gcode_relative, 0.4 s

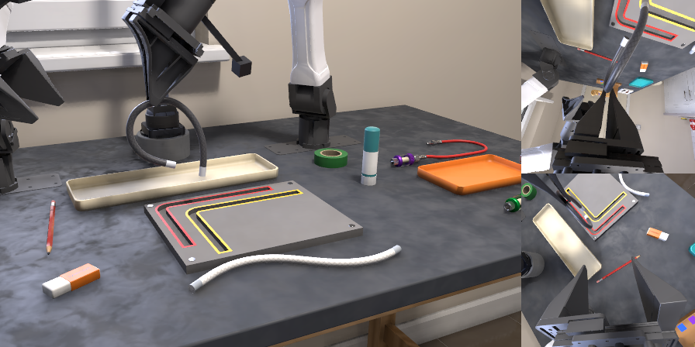R 258 -226 173, 26 54 -80, 86 -51 -6, 75. L 275 -82 175, 2 -66 -75, 100 5 -1, 8. Camera 1018 -276 337, -85 40 -34, 43 90 1

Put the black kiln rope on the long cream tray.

T2 G91 G1 X-82.9 Y35.7 Z-7.5 A0.0 B0.0 C-7.6 S3.1
